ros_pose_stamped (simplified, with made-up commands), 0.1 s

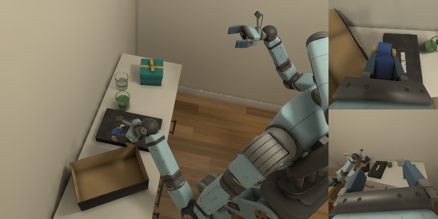R 553 -64 1276, 41 91 -7, 91 -41 -2, 94. L 522 562 988, 57 41 -71, 58 -81 0, 36. Camera -43 842 2021, 45 -40 -80, -57 -82 9
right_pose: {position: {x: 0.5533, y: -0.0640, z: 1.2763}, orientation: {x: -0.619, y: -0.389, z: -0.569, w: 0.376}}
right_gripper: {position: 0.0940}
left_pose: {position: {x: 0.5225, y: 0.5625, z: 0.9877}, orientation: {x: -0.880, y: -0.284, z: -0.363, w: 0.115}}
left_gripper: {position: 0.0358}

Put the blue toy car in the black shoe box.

right_pose: {position: {x: 0.5532, y: -0.0641, z: 1.2762}, orientation: {x: -0.619, y: -0.389, z: -0.569, w: 0.376}}
left_pose: {position: {x: 0.4960, y: 0.6101, z: 0.9877}, orientation: {x: -0.884, y: -0.273, z: -0.364, w: 0.111}}
left_gripper: {position: 0.0296}
